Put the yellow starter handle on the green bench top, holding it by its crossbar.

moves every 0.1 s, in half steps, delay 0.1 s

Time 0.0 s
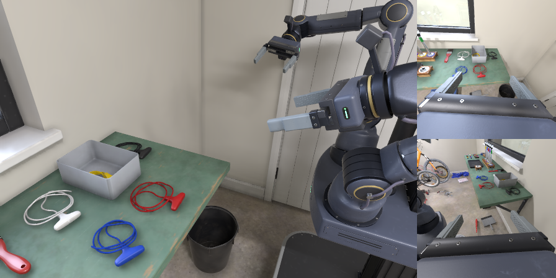C531 R554571502442547434422490562110e658528509 L534552363426544551557499582110e649545358

hold
R500494500 L500494500
R500482500e500484500 L500482500e500484500
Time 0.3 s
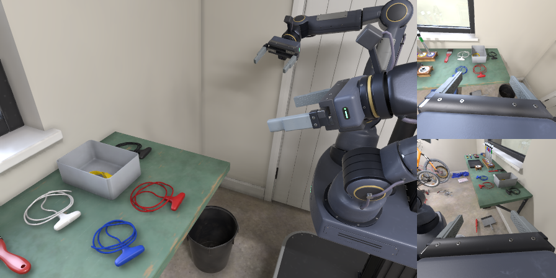C531 R554571502442547434422490562110e658528509 L534551363426544551557500582110e648545358

R500466500e500466500 L500468500e500466500
R502454501e500456500 L500454500e500454500
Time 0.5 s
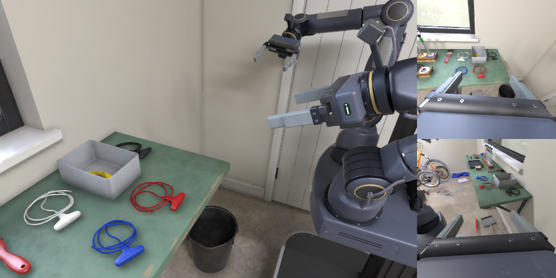C531 R554567502442547434422490561110e658525509 L534548363426544551557500582110e648542358

R502448501e503456499 L502448501e499454502
R500448500e501456498 L502448501e499454502
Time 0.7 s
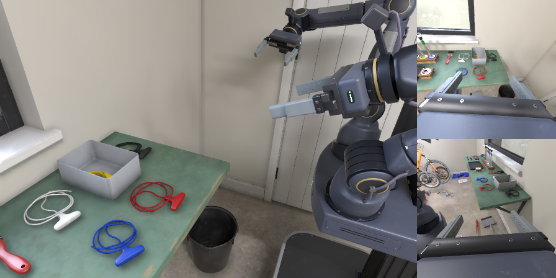C531 R554562502442547434422490561110e658520509 L534542363426544551557500582110e648537358

R500452500e500458500 L500452500e500456500
R500458500e500456500 L500456500e500456500
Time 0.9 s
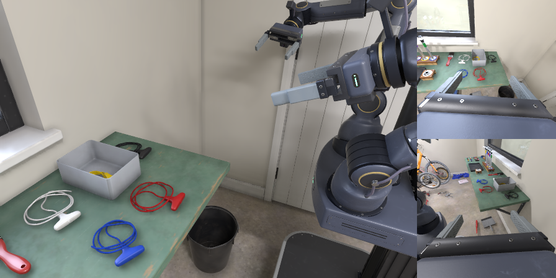C531 R554556502442547434422490562110e658516509 L534537363426544551557500582110e648532359

R501458498e500458500 L500458500e500458500
R500458500e500458500 L500458500e500458500
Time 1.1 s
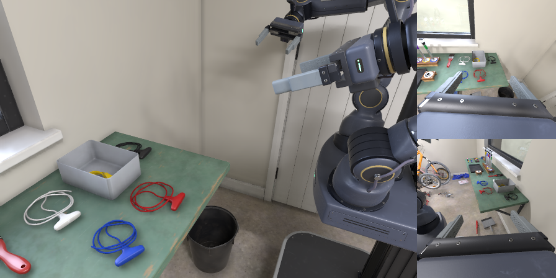C531 R554552502442547434422490562110e658511509 L534533363426544551557500582110e648528359

R500460500e500458500 L500460500e501460498
R502470501e497458501 L502468501e504462497
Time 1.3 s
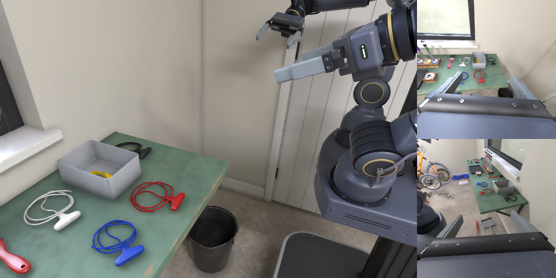C531 R554548502442547434422490562110e658507509 L534528363426544551557499582110e648523358

R502484501e497472501 L502484501e504476500
hold
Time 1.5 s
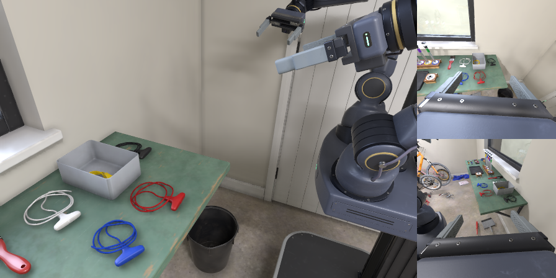C531 R554546502442547434422490562110e658503509 L534526363426544551557499582110e649520358

L500500500
hold
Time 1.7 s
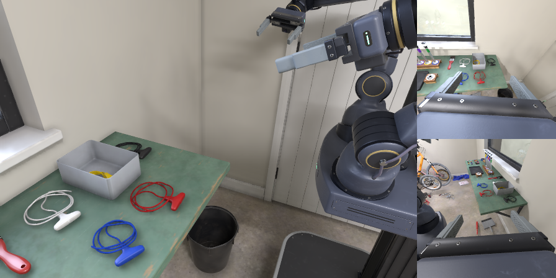C531 R554546502442547434422490562110e658503509 L534527363426544551557499582110e649520358

R500498500
hold
L491506505
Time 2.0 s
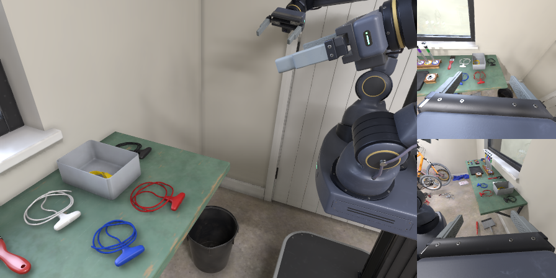C531 R554546502442547434422490562110e658503509 L534527363426544551557499582110e649520358

L479516512498500499500
L462528519495500497500
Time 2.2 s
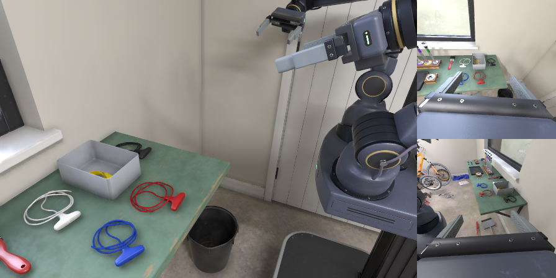C531 R554546502442547434422490562110e658503509 L533528363426544551557500582110e647520358

L450536525493500497495
L440544531492498494500
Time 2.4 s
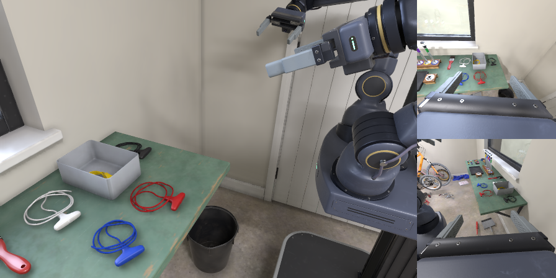C531 R554546502442547434422490562110e658503509 L528531365427546550557501582110e644517358

L431552537492498494493
L424558538490498493500
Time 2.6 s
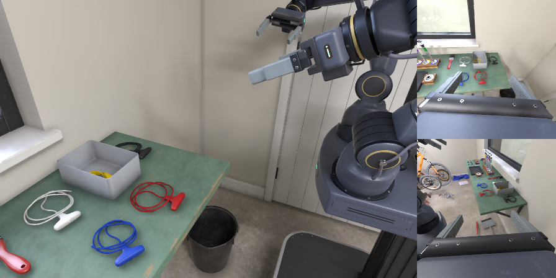C531 R554546502442547434422490562110e658503509 L522536369428550548556502583110e638514358

L421560539488498492500
L423558540486498491492
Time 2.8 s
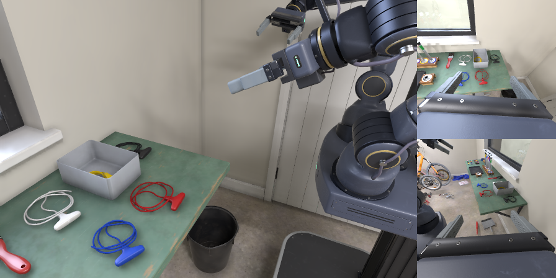C531 R554546502442547434422490562110e658503509 L513542373429553546556503583103e630510358

L424558538486498491496
L424558538486498491500
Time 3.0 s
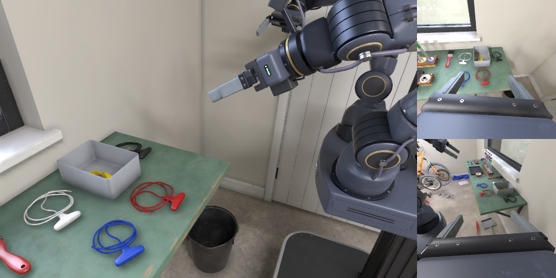C531 R554546502442547434422490562110e658503509 L505549377431558543556505583099e621507360

L424560538485498490497
L424558538485498490500
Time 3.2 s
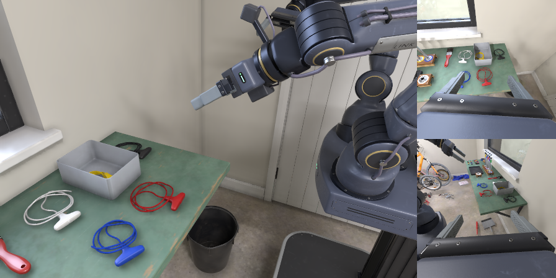C531 R554546502442547434422490562110e658503509 L497555382433563540556508583096e611504361

L424558538485498490500
L422560538485498490500
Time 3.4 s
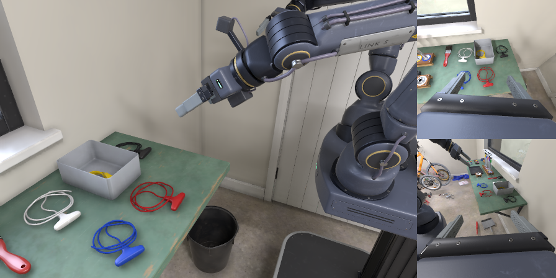C531 R554546502442547434422490562110e658503509 L489561385435567535556510582096e600503364

L424558537484498492496
L424556538484498492500
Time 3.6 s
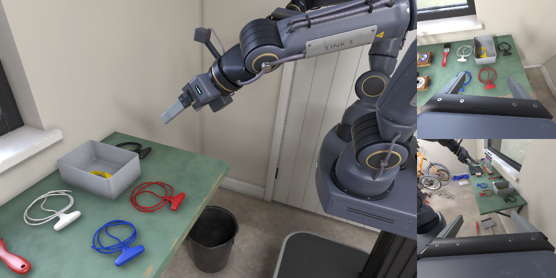C531 R554546502442547434422490562110e658503509 L481568390438572531556513582092e589503366

L424556538486498491500
L424556537486498491500
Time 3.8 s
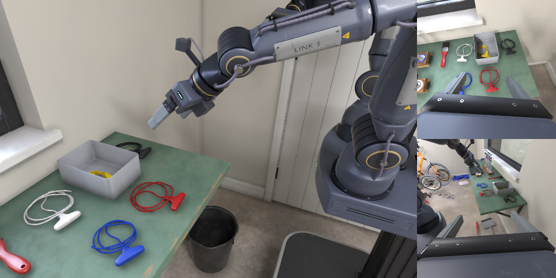C531 R554546502442547434422490562110e658503509 L472574394440575527556516581092e579505369

L424560537486498491495
L424560537486498493500e404530560
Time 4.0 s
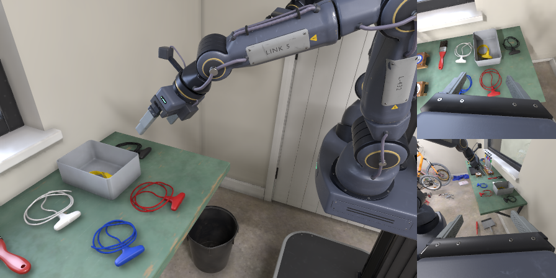C531 R554546502442547434422490562110e658503509 L464580398443579523556517581087e568508374

L425560535487498494500
L431558531489498495500
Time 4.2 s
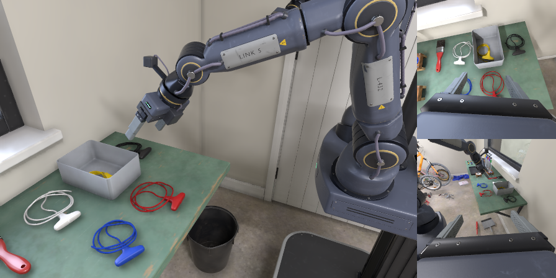C531 R554546502442547434422490562110e658503509 L456587402445581518556520580087e558511381

L437558525490498493500
L443554521491498496500
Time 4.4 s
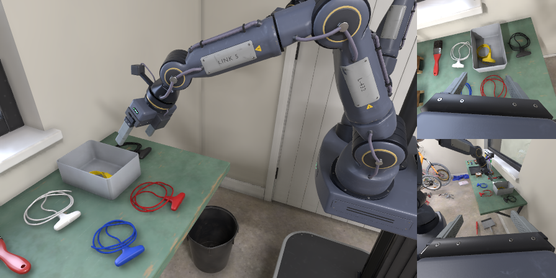C531 R554546502442547434422490562110e658503509 L449594405447583515556521580087e550516386

L451550518493498497497
L463540511495500497500
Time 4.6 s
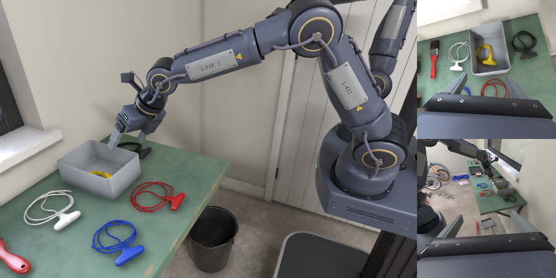C531 R554546502442547434422490562110e658503509 L443600407449585512556523580087e544522390

L470534508496500498497
L479526503
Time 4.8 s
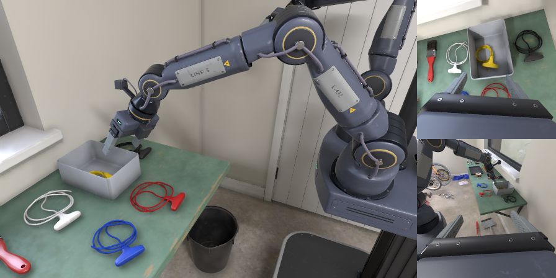C531 R554546502442547434422490562110e658503509 L439604408450586511557523579084e540526392

L488518503
L493510501
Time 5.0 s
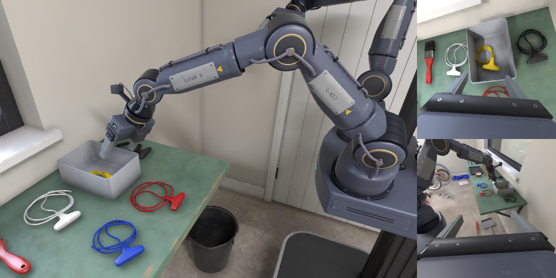C531 R554546502442547434422490562110e658503509 L437607409450586510556524579084e538528392

L497504501
hold
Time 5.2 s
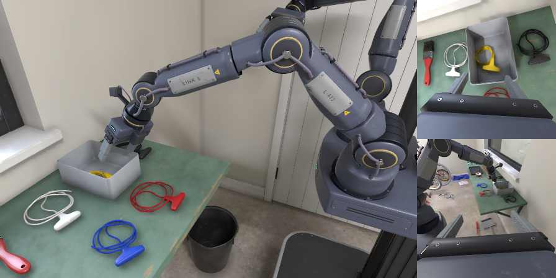C531 R554546502442547434422490562110e658503509 L436608409450586510556524579084e538528393

hold
hold
hold
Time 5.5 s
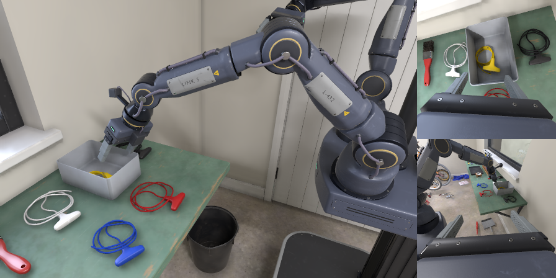C531 R554546502442547434422490562110e658503509 L436608409450586510556524579084e538528393

hold
L504496500
hold
L503496499
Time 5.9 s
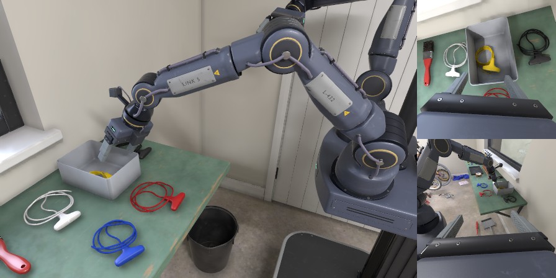C531 R554546502442547434422490562110e658503509 L436608409450586510556524579084e538528393

hold
hold
L500504500502500496497
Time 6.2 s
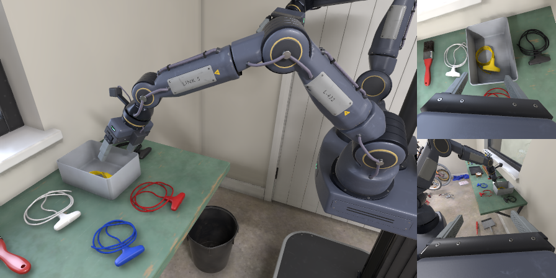C531 R554546502442547434422490562110e658503509 L436608409450586510556524579084e538528393

L495512502503500490497
L495516502503500484500
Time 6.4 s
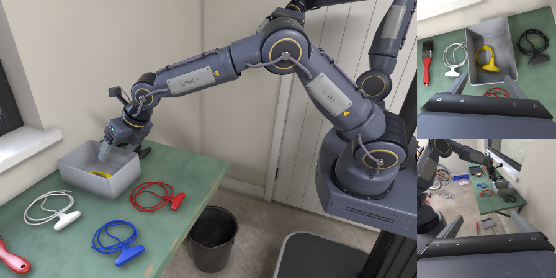C531 R554546502442547434422490562110e658503509 L435609409452587511557521580084e536530393

L494518504503500479500
L492520503505500476500
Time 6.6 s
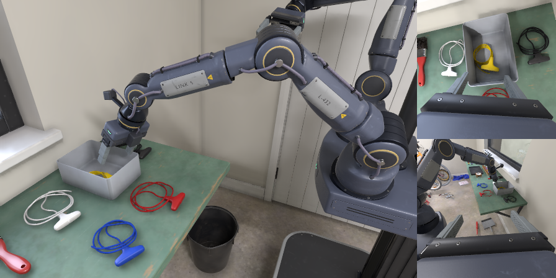C531 R554546502442547434422490562110e658503509 L435611409459590512558516580081e533534393

L491524505506502474500
L491534505507502477500
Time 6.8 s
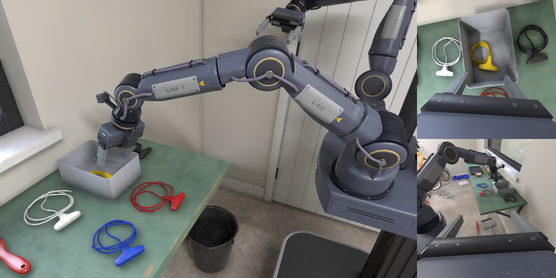C531 R554546502442547434422490562110e658503509 L433613410468594514560508580081e529542393

L489544508505500480500
L487556509
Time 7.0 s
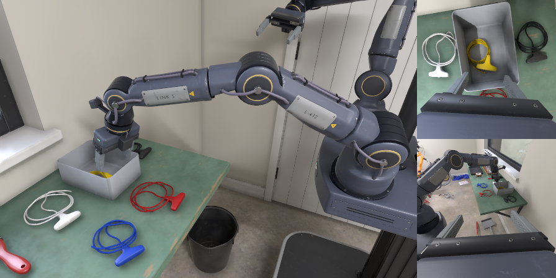C531 R554546502442547434422490562110e658503509 L432618411475596516560502580081e524551394

L486560511
L488554510
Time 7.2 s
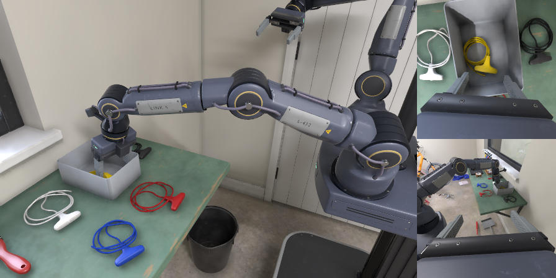C531 R554546502442547434422490562110e658503509 L430625412477596516560501580081e522558395

L491546509
L492536507
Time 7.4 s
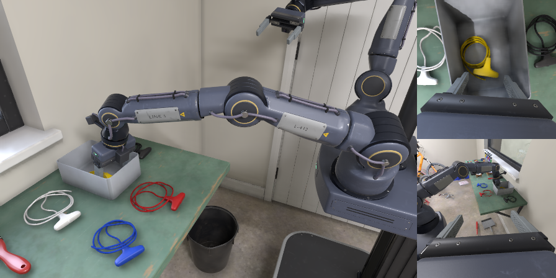C531 R554546502442547434422490562110e658503509 L429630413477596516560501580081e520562396

L494530504
L496520503
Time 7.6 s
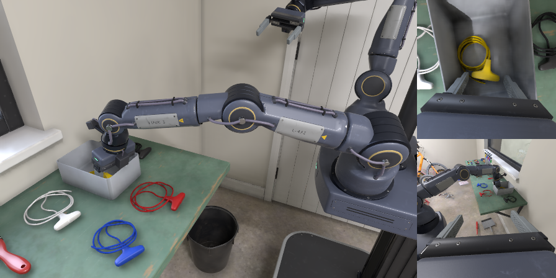C531 R554546502442547434422490562110e658503509 L428633413476596516560501580081e520566397

L499514502
hold
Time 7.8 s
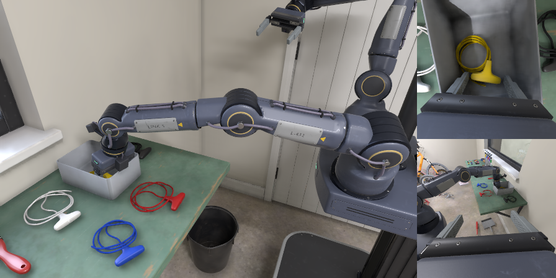C531 R554546502442547434422490562110e658503509 L428635414476596516560501580081e519568397

hold
L503502499500500500460
L503502499501500498460
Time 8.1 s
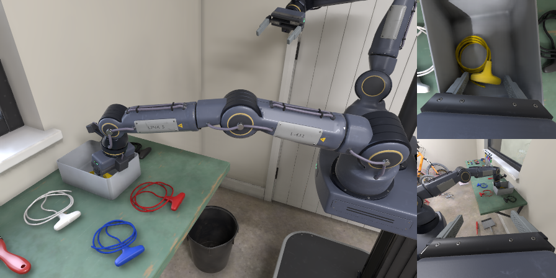C531 R554546502442547434422490562110e658503509 L428635414476596516560502580081e519569397

L503500499501500498460
hold
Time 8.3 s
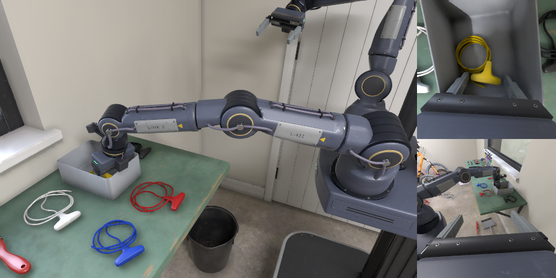C531 R554546502442547434422490562110e658503509 L428635414477596516560501580081e519570397

hold
L504502502502500501460
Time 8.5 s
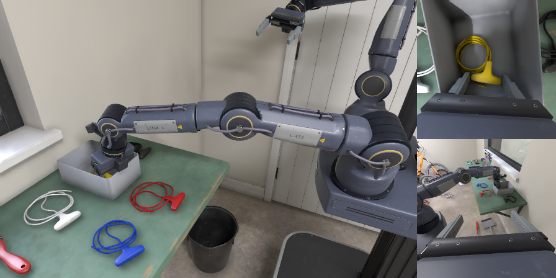C531 R554546502442547434422490562110e658503509 L427635413477596516560501580069e519570397

L505502503502500501490
L505502503500500500490
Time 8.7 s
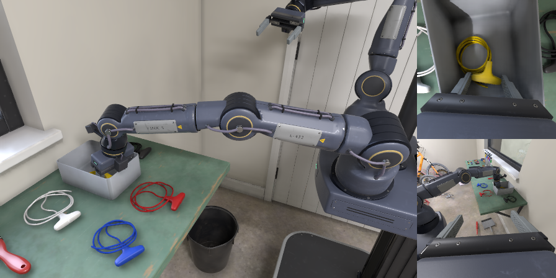C531 R554546502442547434422490562110e658503509 L427635413476596516560501580068e519569397

L504502502501500498490
hold
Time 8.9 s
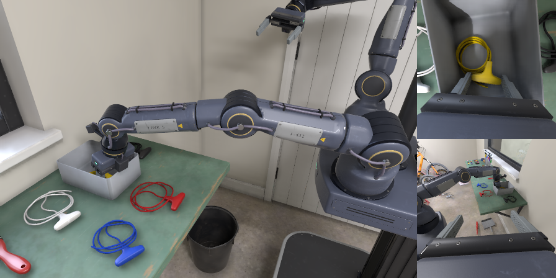C531 R554546502442547434422490562110e658503509 L428635414476596516560502580068e519569397

hold
L504502500
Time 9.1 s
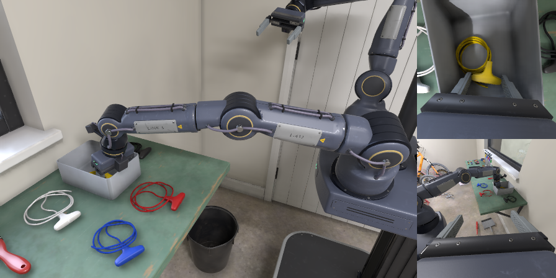C531 R554546502442547434422490562110e658503509 L427635414476596516560501580068e519570397

hold
L504502500500502500500
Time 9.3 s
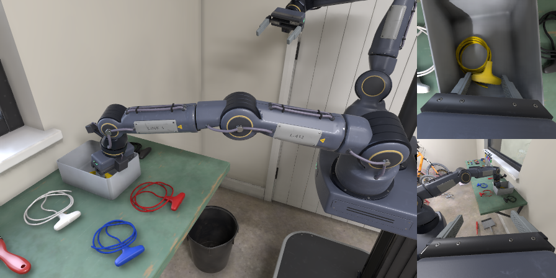C531 R554546502442547434422490562110e658503509 L428635414476596516560501580068e519570397

hold
hold
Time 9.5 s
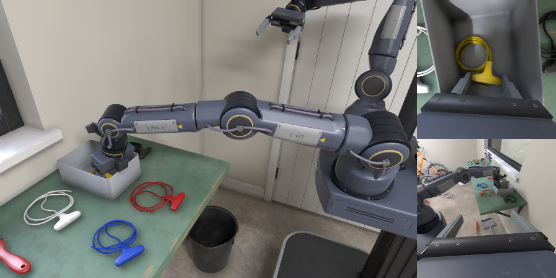C531 R554546502442547434422490562110e658503509 L428635414476596516560501580068e519569397

L508484497
L513466495
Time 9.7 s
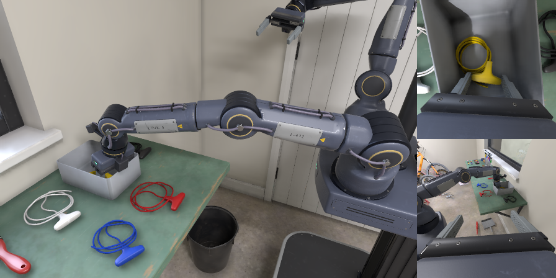C531 R554546502442547434422490562110e658503509 L428635414476596516560501580068e519568397

L518440491
L521426488
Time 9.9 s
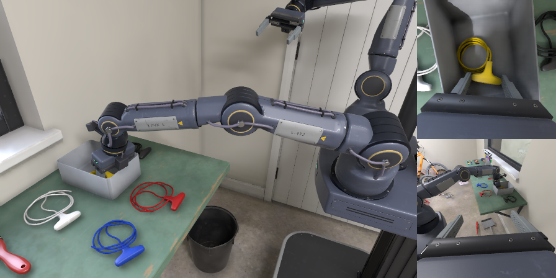C531 R554546502442547434422490562110e658503509 L429631413477596517560501580068e521561396

L531410486
L544408492
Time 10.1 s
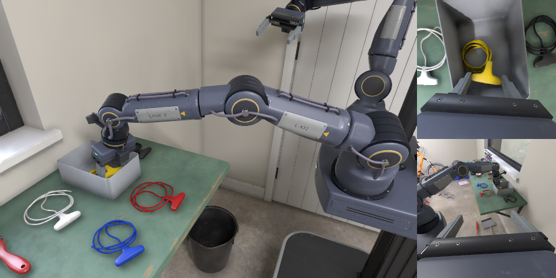C531 R554546502442547434422490562110e658503509 L431623412476596517560501580068e523553395

L564426505500498500500
L584452519499496497500
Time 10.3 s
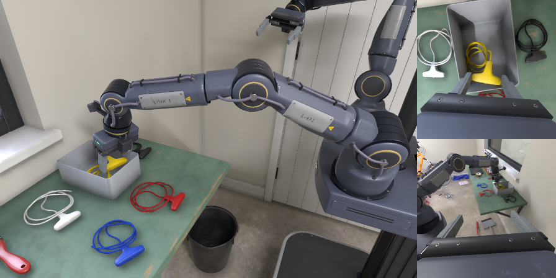C531 R554546502442547434422490561110e658503509 L436613411476596517560501580068e529541393

L599476530499494497500e567404495
L604490537499492497500
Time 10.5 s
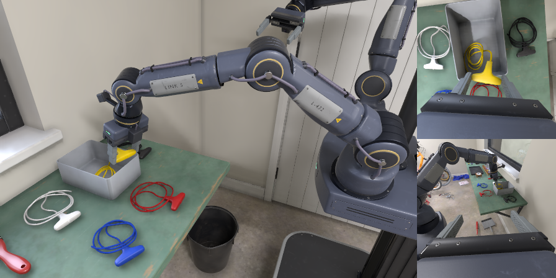C531 R554546502442547434422490561110e658503509 L445609414476596516559501581068e536530393

L608498539499490497500
L608500539499488497500
